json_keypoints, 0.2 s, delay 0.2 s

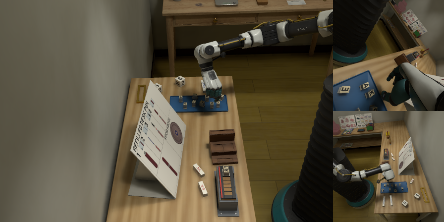R 345 -551 89, 9 -4 -100, 18 98 -3, 17, tips 15 24 124, 16 69 125, 6 43 74, -10 40 66, -22 39 59. Base. Camera 1350 467 1237, -44 -62 -65, -79 62 -5
{"arm": {"points": [334.7, -545.1, 208.3, 341.7, -568.7, 89.4, 348.5, -532.3, 88.3], "thumb": [15.0, 24.3, 124.2], "index": [15.5, 69.4, 125.2], "middle": [6.2, 43.3, 74.0], "ring": [-10.2, 39.9, 65.9], "little": [-21.6, 38.7, 59.3]}, "base": [0.0, 0.0, 0.000]}

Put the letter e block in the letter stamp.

{"arm": {"points": [252.4, -581.1, 189.3, 271.7, -596.9, 70.5, 266.3, -560.3, 70.5], "thumb": [15.3, 24.3, 124.3], "index": [15.5, 69.2, 125.1], "middle": [6.2, 43.5, 74.1], "ring": [-10.3, 39.9, 65.9], "little": [-21.3, 38.6, 59.2]}, "base": [0.1, 0.1, 0.000]}
